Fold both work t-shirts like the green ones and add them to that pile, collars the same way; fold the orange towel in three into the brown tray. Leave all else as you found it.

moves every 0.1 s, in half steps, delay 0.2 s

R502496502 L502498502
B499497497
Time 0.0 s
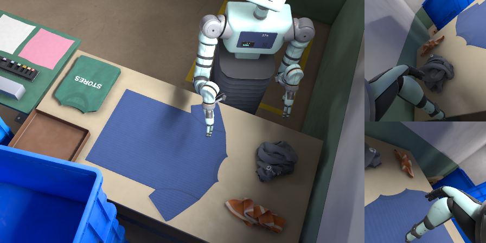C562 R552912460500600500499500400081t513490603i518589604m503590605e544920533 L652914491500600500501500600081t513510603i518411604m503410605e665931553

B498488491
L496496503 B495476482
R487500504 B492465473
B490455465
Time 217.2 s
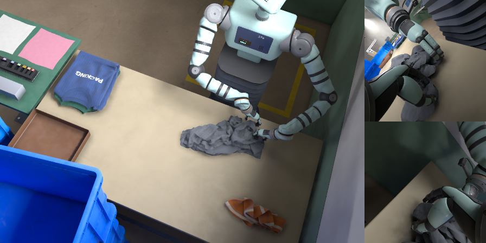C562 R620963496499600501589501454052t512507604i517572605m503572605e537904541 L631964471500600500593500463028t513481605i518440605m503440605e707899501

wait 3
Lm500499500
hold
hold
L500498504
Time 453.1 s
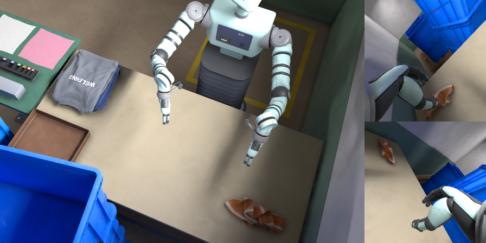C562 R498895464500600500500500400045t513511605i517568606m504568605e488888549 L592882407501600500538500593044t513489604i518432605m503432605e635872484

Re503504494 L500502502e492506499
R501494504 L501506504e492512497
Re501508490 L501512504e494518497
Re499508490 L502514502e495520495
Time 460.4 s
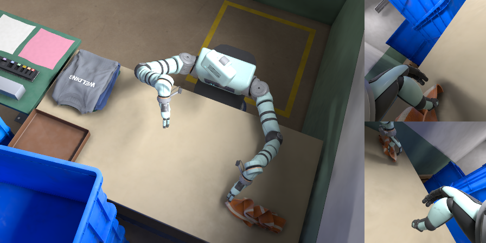C562 R499905464500600500500500400045t513511605i517568606m504568605e467904538 L583950384496600497563505578046t513490604i518432605m503431605e640936457

L494530481498512500500
L497526490498508500500
L498514498498504500500
hold
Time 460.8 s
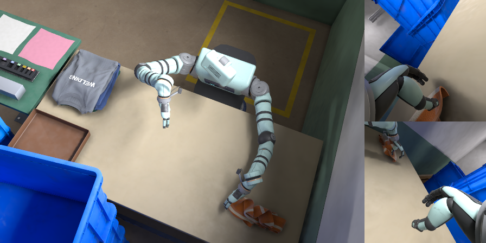C562 R499905464500600500500500400045t513511605i517568606m504568605e467904538 L581956377495600496572506569046t513490604i518432605m503431605e631935456

hold
hold
hold
hold
L503498506
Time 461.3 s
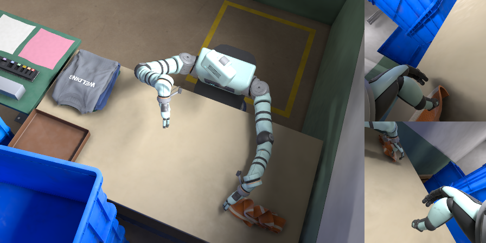C562 R499905464500600500500500400045t513511605i517568606m504568605e467904538 L580958376495600496573507568046t513490604i518432605m503431605e629936456

hold
hold
hold
L501506508
L501514510
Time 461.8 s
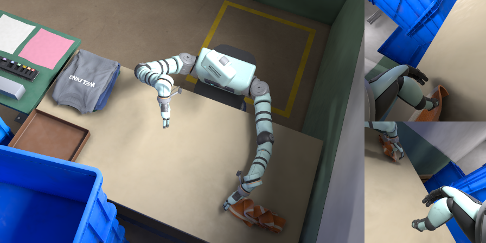C562 R499905464500600500500500400045t513511605i517568606m504568605e467904538 L581958376495600496573507568046t513490604i518432605m503431605e630936456

L501520508
L501524508
L501522510
L503516510
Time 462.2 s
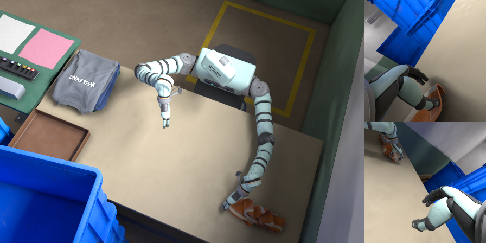C562 R499905464500600500500500400045t513511605i517568606m504568605e467904538 L581962376495600495573507568046t513490604i518432605m503431605e632939456

L501506506
hold
hold
hold
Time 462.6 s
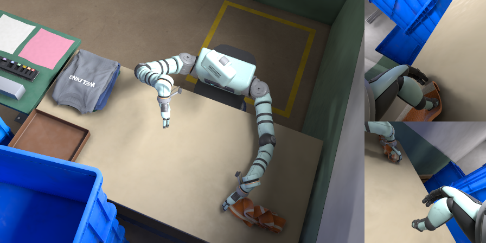C562 R499905464500600500500500400045t513511605i517568606m504568605e467904538 L581966377495600495573507568046t513490604i518432605m503431605e634942457

hold
L501498506
L501500506
L501502504
L500502502
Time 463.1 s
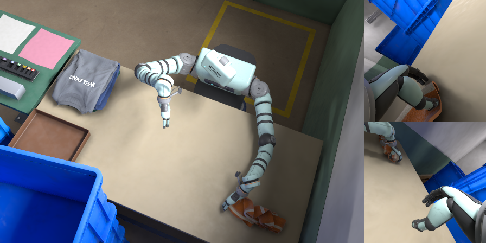C562 R499905464500600500500500400045t513511605i517568606m504568605e467904538 L580966378495600496573507568046t513490604i518432605m503431605e634942457

L500504504
L501506504
L502506502
Lt500500501
